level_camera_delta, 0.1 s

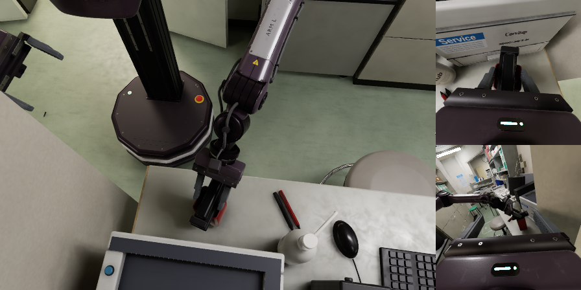R -381 496 370, 89 12 -44, -46 24 -86, 110. L -54 742 182, -29 74 -61, -91 -1 42, 55. Camera 902, -4 91 40, 100 4 0

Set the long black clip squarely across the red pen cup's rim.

R500500500500500500500 L501495502
